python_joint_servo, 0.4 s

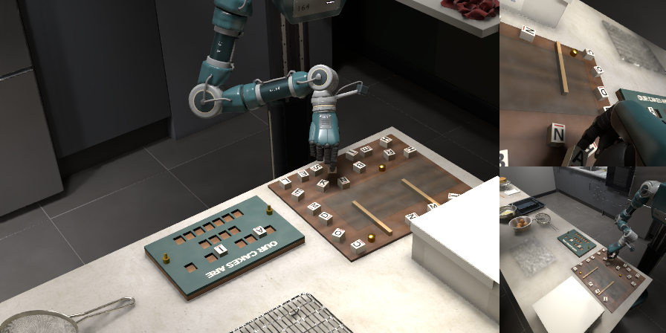R joints 8 26 -54 125 -15 -98 75, 372 -52 61, 1 1 -100, 94 -35 1, 12, tips 15 27 124, 16 65 125, 6 44 71, -10 41 63, -21 40 57. Torso joints 888. Base. Camera 1990 -693 1268, -80 21 -57, 30 95 -7
arm.servo_j([0.137, 0.461, -0.945, 2.188, -0.262, -1.719, 1.305])
arm.gripper.move(0.012)
arm.move_thumb(0.015, 0.027, 0.124)
arm.move_index(0.016, 0.065, 0.125)
arm.move_middle(0.006, 0.044, 0.071)
arm.move_ring(-0.010, 0.041, 0.063)
arm.move_little(-0.021, 0.040, 0.057)
torso.move(0.888)
base.move(0.000, 0.000, 0.000)

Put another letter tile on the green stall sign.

arm.servo_j([0.165, 0.695, -0.755, 2.272, 0.020, -1.573, 1.172])
arm.gripper.move(0.000)
arm.move_thumb(0.016, 0.040, 0.121)
arm.move_index(0.017, 0.054, 0.122)
arm.move_middle(0.006, 0.044, 0.068)
arm.move_ring(-0.010, 0.041, 0.059)
arm.move_little(-0.021, 0.040, 0.054)
